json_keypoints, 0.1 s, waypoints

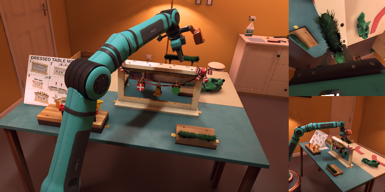R 813 -378 353, 20 -38 -90, 98 4 20, 36. Base. Camera -316 -377 739, 85 14 -50, 19 -98 5
{"arm": {"points": [788.7, -332.2, 461.2, 785.5, -378.7, 347.2, 840.1, -376.3, 358.3]}, "base": [0.0, 0.0, 0.000]}

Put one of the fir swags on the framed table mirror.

{"arm": {"points": [798.8, -340.5, 448.3, 801.3, -384.9, 334.5, 846.3, -382.7, 343.9]}, "base": [0.4, -0.1, 0.000]}
